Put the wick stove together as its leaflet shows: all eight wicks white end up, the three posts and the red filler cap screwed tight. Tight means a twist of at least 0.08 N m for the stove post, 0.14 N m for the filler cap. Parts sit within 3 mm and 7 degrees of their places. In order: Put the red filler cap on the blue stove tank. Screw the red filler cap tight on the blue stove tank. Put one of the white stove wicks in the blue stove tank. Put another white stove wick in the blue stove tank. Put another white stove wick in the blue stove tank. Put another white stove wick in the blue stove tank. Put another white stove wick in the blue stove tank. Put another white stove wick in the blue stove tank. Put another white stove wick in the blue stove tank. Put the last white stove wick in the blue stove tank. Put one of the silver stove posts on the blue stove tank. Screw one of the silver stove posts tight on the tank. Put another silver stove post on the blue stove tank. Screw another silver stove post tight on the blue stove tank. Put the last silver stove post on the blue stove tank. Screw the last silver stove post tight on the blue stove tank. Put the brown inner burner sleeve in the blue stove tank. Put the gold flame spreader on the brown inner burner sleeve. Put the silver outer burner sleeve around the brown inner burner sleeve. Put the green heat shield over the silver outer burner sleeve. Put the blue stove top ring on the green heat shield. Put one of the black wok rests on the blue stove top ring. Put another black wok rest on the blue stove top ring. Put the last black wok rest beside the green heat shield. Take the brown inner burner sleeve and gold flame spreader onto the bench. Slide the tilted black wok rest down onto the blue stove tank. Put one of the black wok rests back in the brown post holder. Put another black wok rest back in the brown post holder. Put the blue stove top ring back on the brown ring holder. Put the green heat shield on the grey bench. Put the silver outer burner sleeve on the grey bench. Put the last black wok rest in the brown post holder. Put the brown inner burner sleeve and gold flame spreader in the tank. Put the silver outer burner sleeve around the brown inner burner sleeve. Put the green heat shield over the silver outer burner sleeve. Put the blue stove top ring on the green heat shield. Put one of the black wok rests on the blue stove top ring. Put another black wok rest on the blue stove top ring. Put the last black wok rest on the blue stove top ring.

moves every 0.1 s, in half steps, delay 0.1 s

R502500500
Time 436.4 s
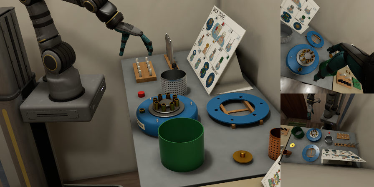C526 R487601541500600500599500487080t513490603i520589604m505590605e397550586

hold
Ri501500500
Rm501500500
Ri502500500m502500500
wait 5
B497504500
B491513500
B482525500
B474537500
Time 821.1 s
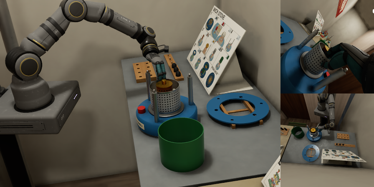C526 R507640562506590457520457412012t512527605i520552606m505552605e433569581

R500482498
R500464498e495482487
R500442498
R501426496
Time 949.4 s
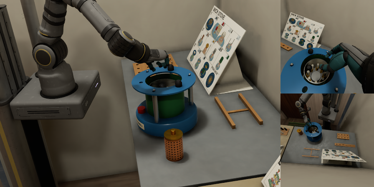C526 R506619543504585552598488512016t513519604i513560605m505537563e431544559

R503564536
R502548530
R502532520
R500518512
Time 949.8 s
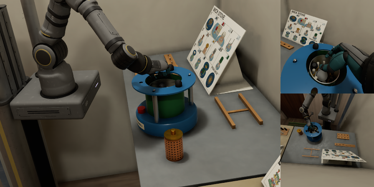C526 R507630549504584554599488512017t513519604i513560605m505537563e435546559

R501510506
hold
hold
hold
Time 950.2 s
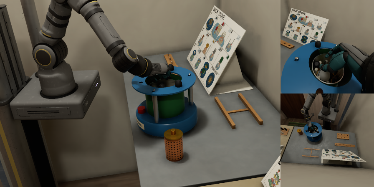C526 R507633551504584554599488512017t513519604i513560605m505537563e436547559

R500504502
R501508506
R502514512500500502500
R503516514499502504500
R503520514
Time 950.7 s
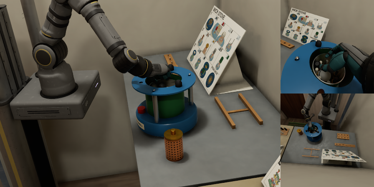C526 R507634552504584554599488512017t513519604i513560605m505537563e436547559

R501522516
R501524516
R501524516
R502520512
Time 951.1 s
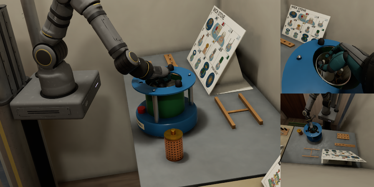C526 R507638555503584554599489511017t513519604i513560605m505537563e438548559

R502516510
R502512508
R501510506
hold
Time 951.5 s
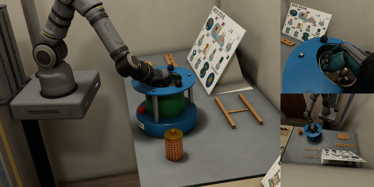C526 R508641557503584554599489511017t513519604i513560605m505537563e439548559

Rt500499500
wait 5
Rt500498501
Rt500503500i500496500
R500502498t500504500
Rt500505500i500495500
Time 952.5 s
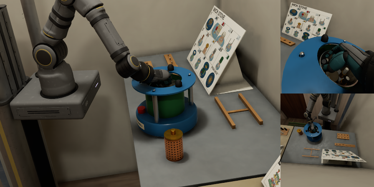C526 R508642557503584554599489511016t512519605i513560605m505537563e440549559

Rt500504500i500495500
Rt500502500i500495500
R500500500t500499500i500495500
Rt500504499i500496499
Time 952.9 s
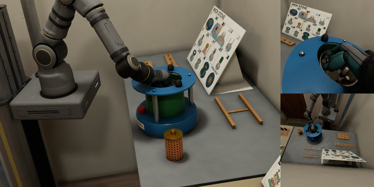C526 R508642557503584554599489511010t513522605i513555606m505537562e440549559

Rt500510497i501492497m500500498
Rt501515496i502487495m500500497
Rt500510497i501491497
Rt500505499i501495499m500500497
Rm500500497
hold
Rm500500497
hold
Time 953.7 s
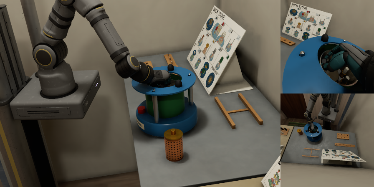C526 R507642557503584554599489511009t513524604i513554605m505537557e440549559

R500496498
R500492498
R500488498
R502486498
R502482498
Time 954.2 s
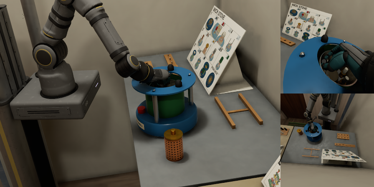C526 R507641557503584553599489511008t513524604i513553605m505537555e439548559

R502480498t500504499i500496499
R501478496t500504499i500496499m500501499
R501478496t500499501i500501501m500500507
R501480494t500500502i500500502
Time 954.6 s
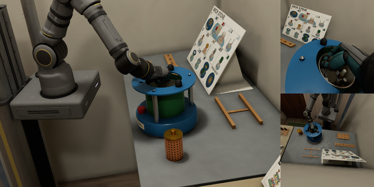C526 R507638557503584553599489511000t513530603i514547604m505537555e437547560

R501482494
R501484494t500503501i500497501
R501488496t500505500i501494500
Rt500506500i501494499
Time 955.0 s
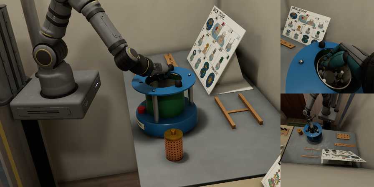C526 R508635556503584553599489511000t513530605i514548606m505537562e436546560

Rt500506500
Rt500504498i500495498
R500496498t500508497i501491497m500500498
R501488494t500505498i500494498m500500497
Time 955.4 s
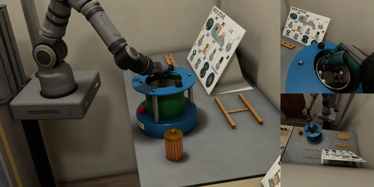C526 R508634555503584553599489511000t513534605i514544606m505537562e435546560

R500474488
R501458484m500500497
R500448482496504501500t501504499i501498499
R501448485492510500500i501500500m500499500
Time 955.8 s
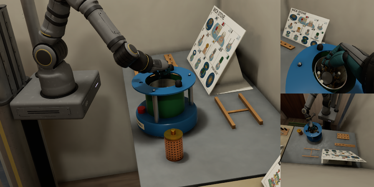C526 R508630554503584554599489511000t512533605i514541605m505537559e433545561

R502452491486516501500t500504499m500500502
R504460499480522504500t500504499i500501500
R505464503476526505500m500500502
R506468507473528508500
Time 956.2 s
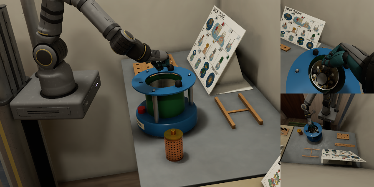C526 R508622552507588547600491503000t512533605i515542605m505537560e425542563

R506470511473530508500m500500501
R511472516471532510500
R515476522471532510500t500503499
R520482529472532512500
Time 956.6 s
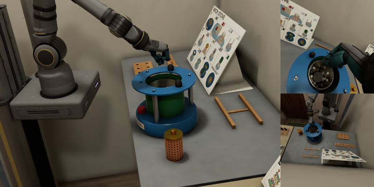C526 R509617553509595530599495487000t512533605i515542605m505536561e415539567

R526490536474532511500
R529496541476530511500
R529500541478528511500
R526502536480524510500
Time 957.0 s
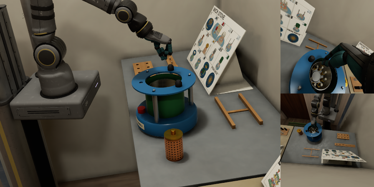C526 R513615559506599513595498469000t512533605i515542605m505537561e413539569

R522502528484522509500
R517500521489516506500
R511500514493512504500
hold
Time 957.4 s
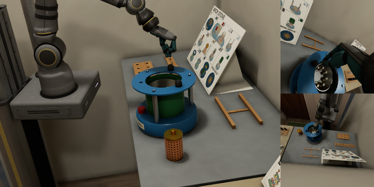C526 R517615564501600502590500457000t512533605i515542605m505537561e418539571

R502500502498504502500
R502500500
hold
hold
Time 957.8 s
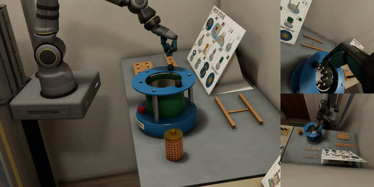C526 R517615565500600500589500454000t512533605i515542605m505537561e419540571

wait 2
Ri500501500
Rt500496501i499510503m500500506
Rt500481502i500523503m499505522
Rt499470501i503537501m499525538
Rt501463498i504540498m500544537
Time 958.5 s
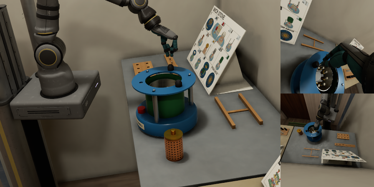C526 R517615565500600500589500454001t512528606i514549607m505536569e420540571

Rt501472497i505528497m501544523
Rt501482496m501532507
Ri502508497m501517500
hold
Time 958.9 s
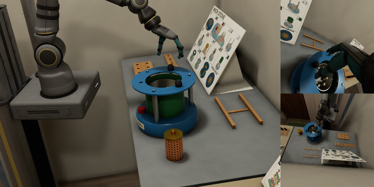C526 R517615565500600500589500454078t513493604i519585606m505582606e420540571

Rt500499500i501502499
Rm500501500
hold
hold
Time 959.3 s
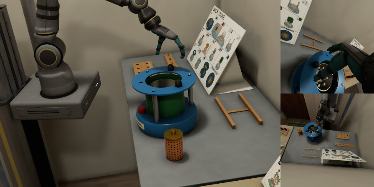C526 R517615565500600500589500454080t513489603i520589604m506590605e420540571

R500512500t500504501i500492501m500496500
R500524500t500509501i500486501m500490500
R500540500t500511501i500485501m500488500
R502546500t500513500i500487500m500488500
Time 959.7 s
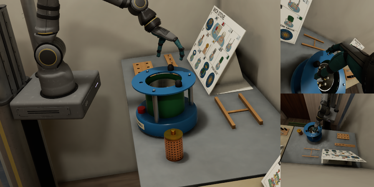C526 R517618566500600500589500454073t513495604i520579605m506584605e420540571

R502548500t500512500i500487500m500488500
R500544500498500498500t500505500i500495500m500495500
R500534500t500506500i500495500m500495500
R500524500t500505500i500495500m500495500
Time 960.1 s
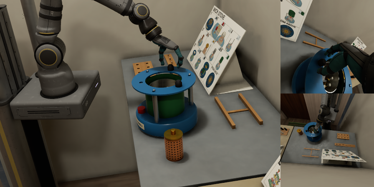C526 R517626566500600500589500454050t513507604i520566605m505572605e424541572

hold
Rt500505500i500495500m500495500
R500500498t500504500i500495500m500495500
Rt500504500i500495500m500495500
